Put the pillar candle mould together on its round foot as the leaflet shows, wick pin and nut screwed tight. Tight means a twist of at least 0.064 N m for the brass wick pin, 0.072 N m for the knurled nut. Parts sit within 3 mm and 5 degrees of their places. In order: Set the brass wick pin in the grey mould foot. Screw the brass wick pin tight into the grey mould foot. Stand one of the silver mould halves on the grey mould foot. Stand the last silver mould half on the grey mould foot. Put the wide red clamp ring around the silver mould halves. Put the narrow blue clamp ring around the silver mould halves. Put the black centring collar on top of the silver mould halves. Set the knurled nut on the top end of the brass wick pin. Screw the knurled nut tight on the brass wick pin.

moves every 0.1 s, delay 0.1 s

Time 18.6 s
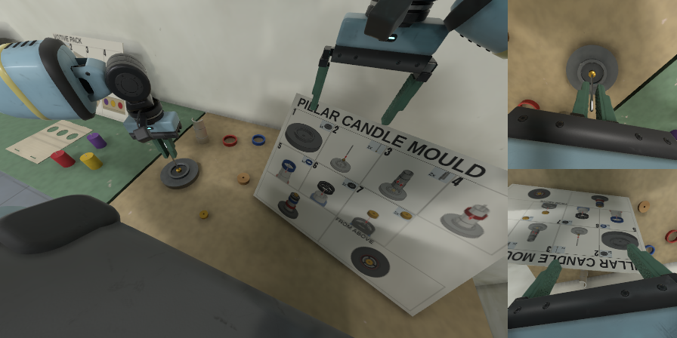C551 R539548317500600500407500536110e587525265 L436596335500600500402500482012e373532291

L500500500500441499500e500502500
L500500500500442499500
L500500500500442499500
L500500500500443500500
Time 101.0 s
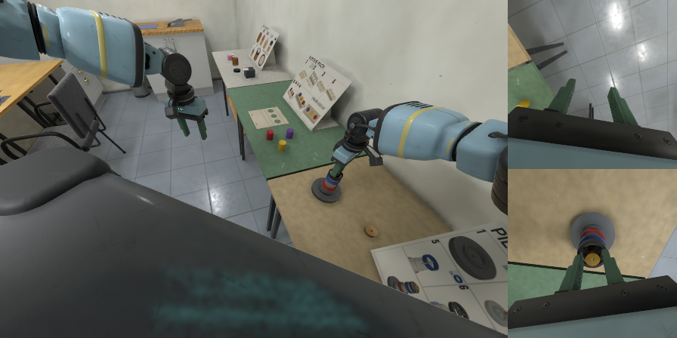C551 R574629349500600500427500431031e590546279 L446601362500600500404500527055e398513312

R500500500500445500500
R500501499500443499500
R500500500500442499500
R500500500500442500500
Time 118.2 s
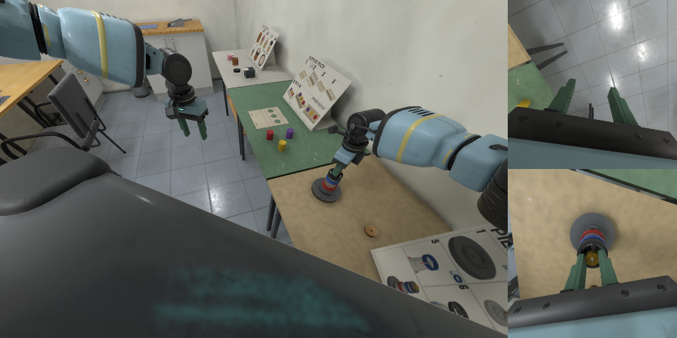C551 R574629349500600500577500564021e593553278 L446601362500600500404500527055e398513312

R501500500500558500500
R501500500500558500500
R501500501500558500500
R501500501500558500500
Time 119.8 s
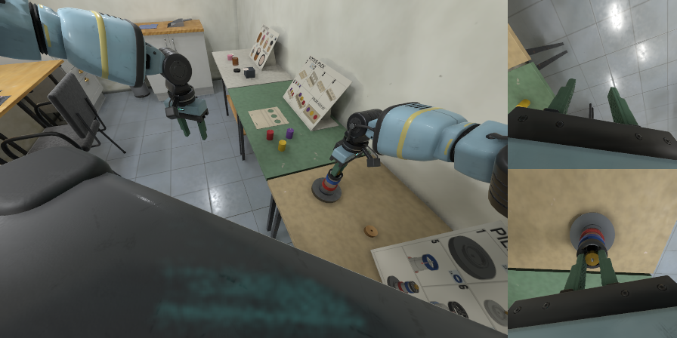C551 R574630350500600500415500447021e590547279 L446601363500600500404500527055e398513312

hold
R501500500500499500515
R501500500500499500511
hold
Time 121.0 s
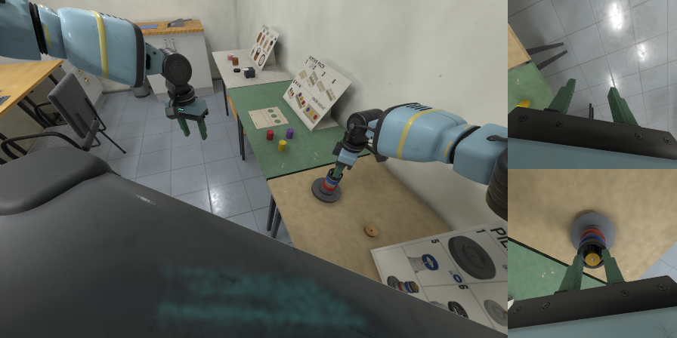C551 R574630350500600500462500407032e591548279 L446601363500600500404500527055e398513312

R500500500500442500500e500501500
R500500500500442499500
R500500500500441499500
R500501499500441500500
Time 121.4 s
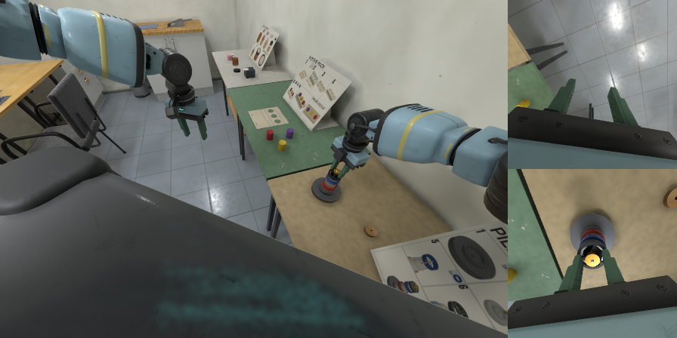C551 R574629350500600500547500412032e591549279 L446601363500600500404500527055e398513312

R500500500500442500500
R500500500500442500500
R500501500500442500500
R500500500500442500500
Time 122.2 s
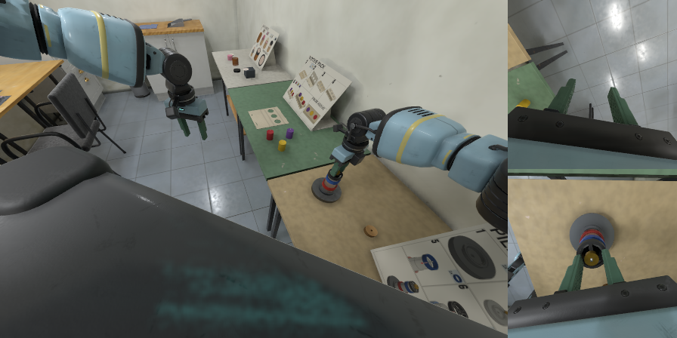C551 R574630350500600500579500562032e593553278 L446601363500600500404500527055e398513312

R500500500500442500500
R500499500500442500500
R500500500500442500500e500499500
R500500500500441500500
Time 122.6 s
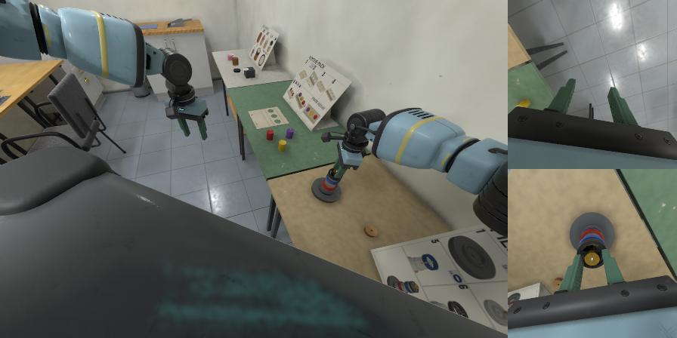C551 R574630350500600500503500600032e594555278 L446601363500600500404500527055e398513312

R500500500500441500500
R500500500500443500500
R500500500500451499500
R500500500500462499482
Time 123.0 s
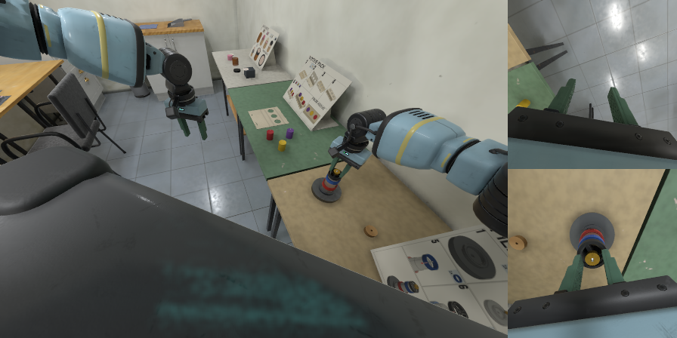C551 R574630350500600500426500567032e594555278 L446601363500600500404500527055e398513312

R500500500500479500500
R500500500500493500500
hold
R500500500500503500500
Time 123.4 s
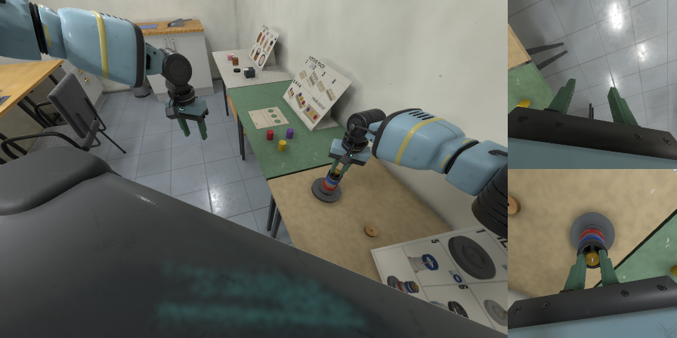C551 R574630350500600500407500536022e594556278 L446601363500600500404500527055e398513312

R501500500500517500492
R501500500500534500500
R500500500500547500500
R500500500500554500500
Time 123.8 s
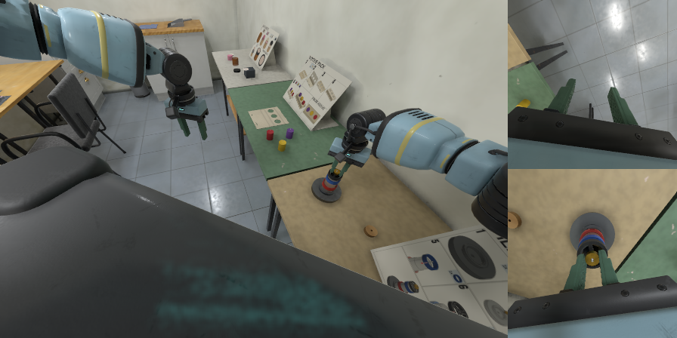C551 R574630350500600500419500559022e594556278 L446601363500600500404500527055e398513312

R500500500500557501500e499495501
R500500500500558501500
R500500500500558500500
R501500500500558500500
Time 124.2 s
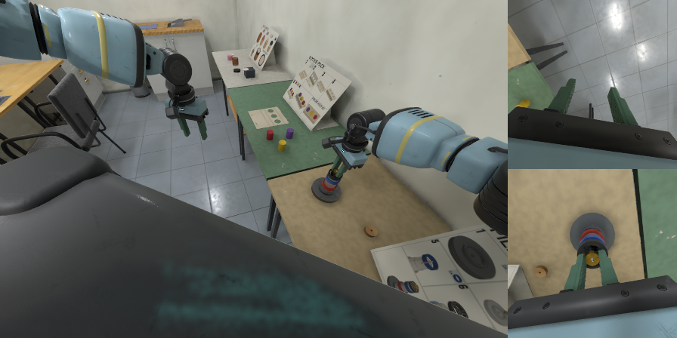C551 R574630350500600500489500599022e593554278 L446601363500600500404500527055e398513312

R501500500500558500500
R500500500500558500500
R500500500500559500500
R500500500500558500500
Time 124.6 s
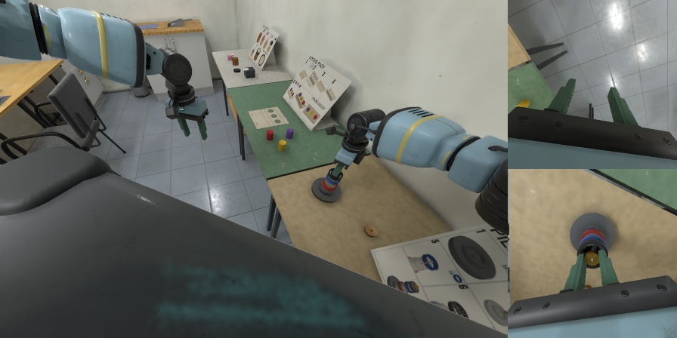C551 R574630350500600500569500572022e593553278 L446601363500600500404500527055e398513312

R501500500500558500500
R501500500500558500500e498494501
R501500500500558500500
R501500500500558500500
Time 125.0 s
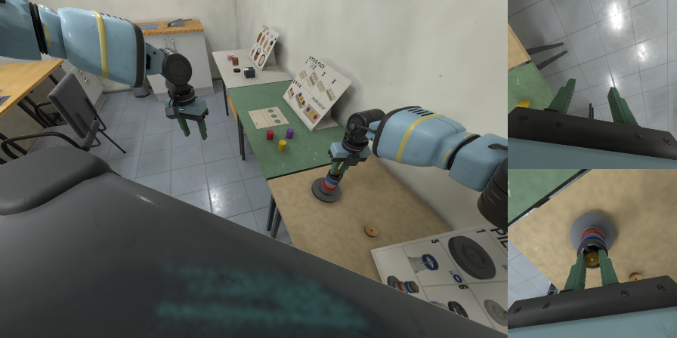C551 R574630350500600500600500493022e593552278 L446601363500600500404500527055e398513312

R501500500500559500500
R501500500500559500500
R501500500500558500500
R501500500500558500500
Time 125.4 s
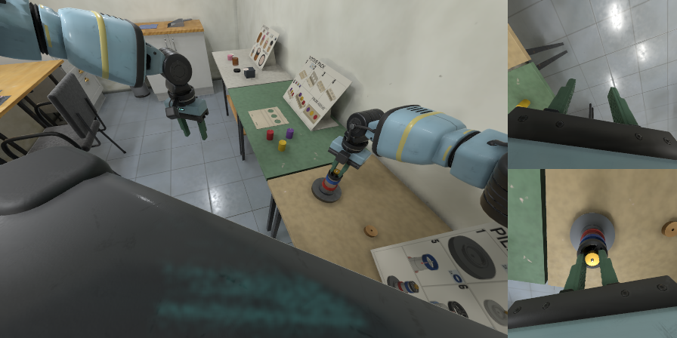C551 R574630350500600500559500419022e592551279 L446601363500600500404500527055e398513312

R501500500500559500500
R501500500500559500500
R501500500500559500500e497492502
R501500500500557500500
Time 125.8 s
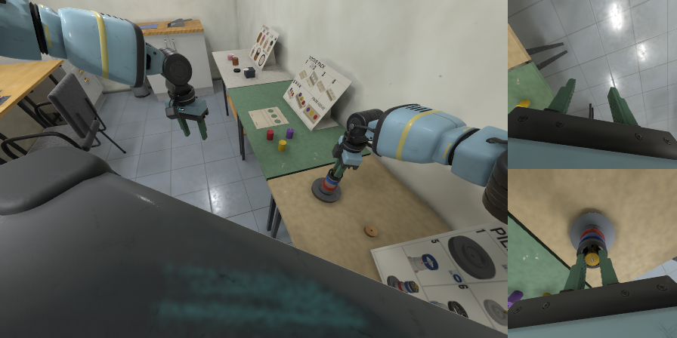C551 R574630350500600500476500403022e591549279 L446601363500600500404500527055e398513312

R501500500500549500500
R501500500500539500500
R501500500500523500500
hold
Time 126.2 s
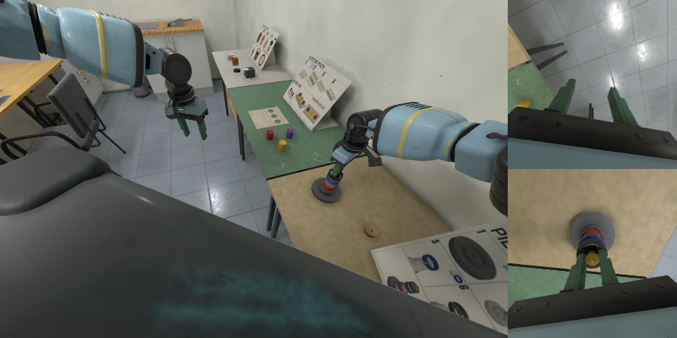C551 R573630349500600500418500443022e590546279 L446601362500600500404500527055e398513312

hold
hold
R501500500500500500515
R501499500
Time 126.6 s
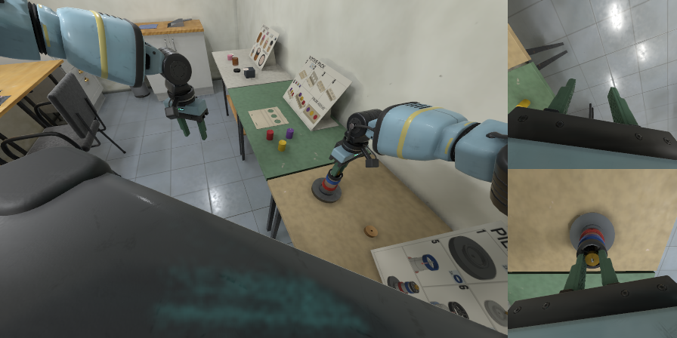C551 R573630349500600500414500449022e590546279 L446601362500600500404500527055e398513312

hold
hold
hold
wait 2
R500492500
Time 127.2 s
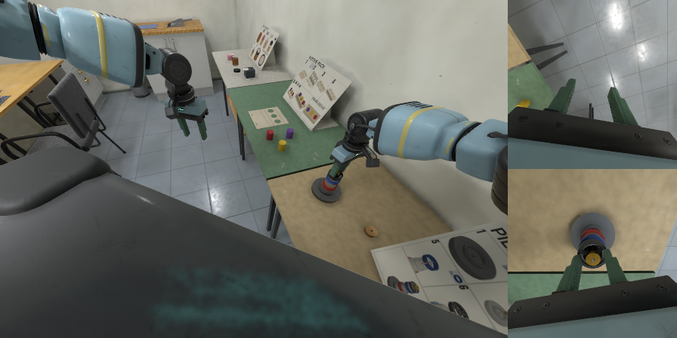C551 R574629349500600500414500449037e590546279 L446601362500600500404500527055e398513312

R501483499500499500540
R505477492500495500540
R509478482500489500540
R516481470500481500526
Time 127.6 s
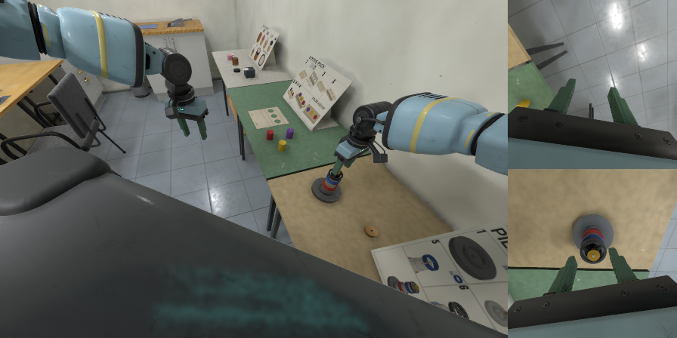C551 R575622347500600500417500444061e593541278 L446601362500600500404500527055e398513312

R521487460500474500500
R521491460499474500500
R518493465499478500500
R513495475499484500500
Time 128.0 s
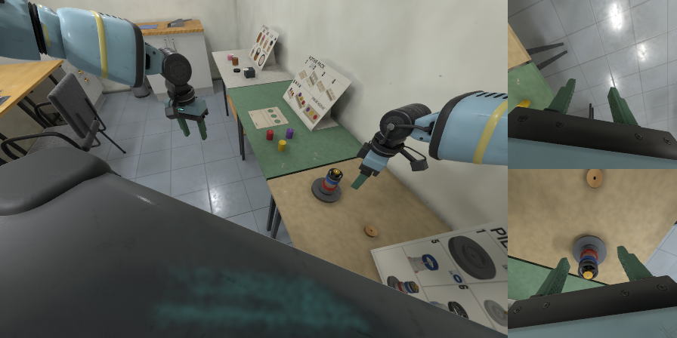C551 R584617332500600500441500419080e607532267 L446601362500600500404500527055e398513312

R508496485500489500500
R504498493
hold
R500500500499500500500
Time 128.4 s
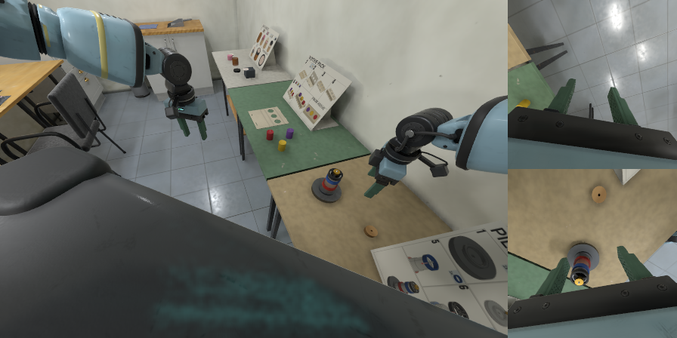C551 R587615326500600501453501412080e614529260 L446601362500600500404500527055e398513312

hold
hold
hold
hold
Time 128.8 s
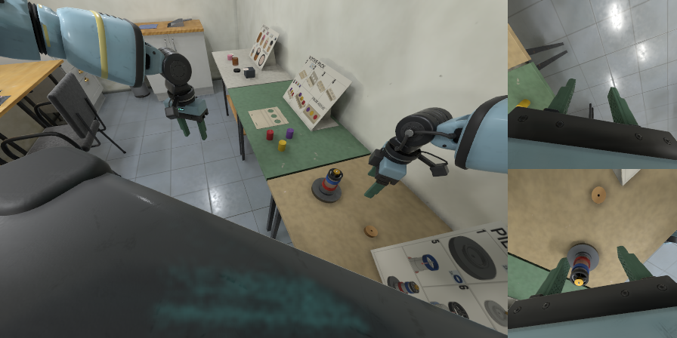C551 R587615326500600500453500412080e614529260 L446601362500600500404500527055e398513312

hold
hold
hold
hold
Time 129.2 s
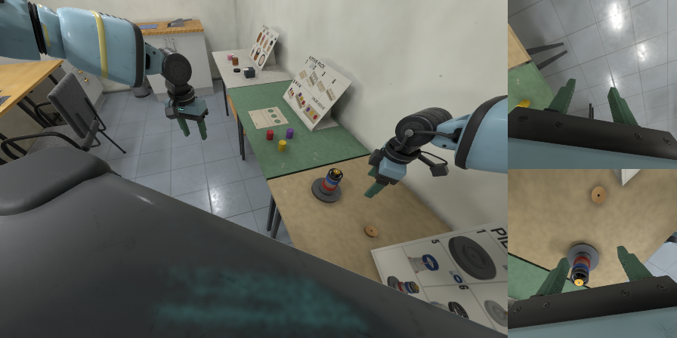C551 R587615326500600500453500412080e614529260 L446601362500600500404500527055e398513312

hold
hold
hold
hold
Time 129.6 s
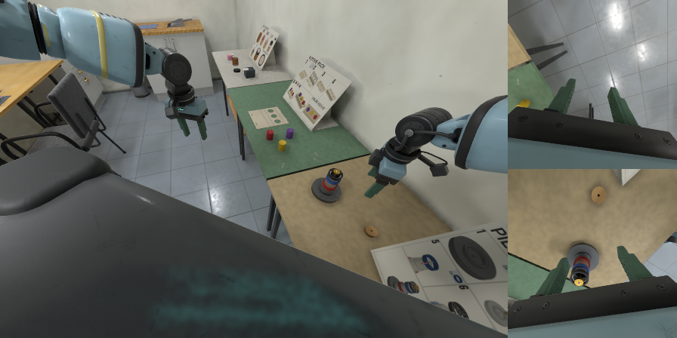C551 R587615326500600500453500412080e614529260 L446601362500600500404500527055e398513312

done
